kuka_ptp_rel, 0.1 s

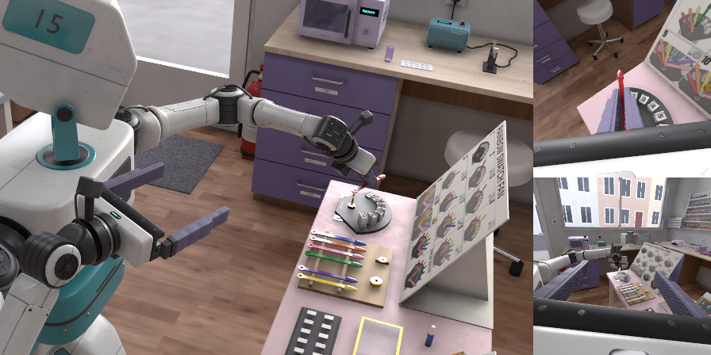R joints 49 64 0 141 -70 49 17, 326 -83 350, 39 92 -7, 91 -40 -12, 128. L joints 81 62 -72 92 -138 95 81, 575 535 73, 37 60 -71, 85 -52 0, 9. Torso joints 201. Base. Camera 625 -940 963, -17 83 -53, 96 26 9

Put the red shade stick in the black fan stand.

L: PTP_REL {A1 -0.01, A2 -0.20, A3 -0.01, A4 -0.24, A5 -0.05, A6 0.11, A7 0.18}
L: GRIP(0.4)
